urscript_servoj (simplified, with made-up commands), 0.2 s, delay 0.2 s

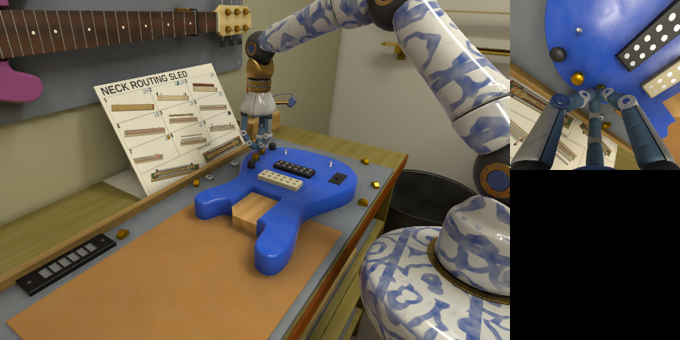R joints 29 46 22 73 -17 65 -112, 602 -162 101, 0 0 -100, -28 96 0, 0, tips 0 -7 146, 5 4 147, -7 3 146. Torso joints 591. Base. Camera 139 558 459, 49 -75 -45, -83 -56 3
servoj([0.5124, 0.8042, 0.3801, 1.2656, -0.2973, 1.1285, -1.9630])
rq_move(255)
set_thumb([0.000, -0.007, 0.146])
set_index([0.005, 0.004, 0.147])
set_middle([-0.007, 0.003, 0.146])
set_torso([0.591])
set_base([0.000, 0.000, 0.0000])

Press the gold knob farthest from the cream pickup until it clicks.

servoj([0.5333, 0.8352, 0.3765, 1.1956, -0.2991, 1.1658, -2.0039])
set_thumb([0.000, 0.001, 0.142])
set_index([-0.006, -0.003, 0.139])
set_middle([0.003, -0.002, 0.140])
set_base([0.000, 0.000, 0.0002])
